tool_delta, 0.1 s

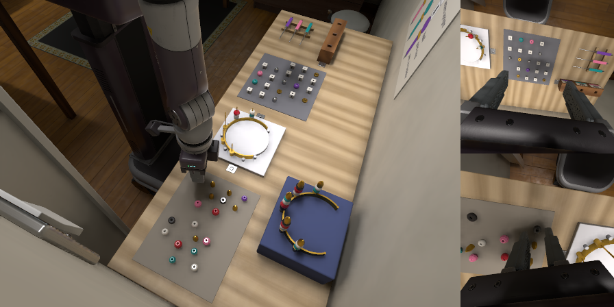R -58 572 316, -1 100 0, 11 0 99, 27. L 157 337 706, 0 100 0, 45 0 90, 94. Base. Camera 1398, 2 84 54, 100 -3 0

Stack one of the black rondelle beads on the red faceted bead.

R500500506500500500500 L500500500 B500500500
